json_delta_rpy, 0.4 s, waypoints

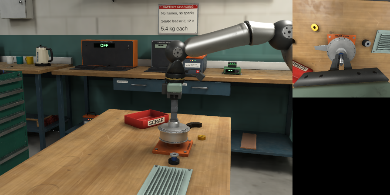R 600 72 123, 2 0 -100, -13 99 0, 13. Camera 418 1104 406, 26 -94 -21, -96 -27 0

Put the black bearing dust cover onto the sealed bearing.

{"arm": {"position": {"x": -1.0, "y": 0.4, "z": 28.8}, "rotation": {"roll": -0.1, "pitch": 0.7, "yaw": 0.0}}}
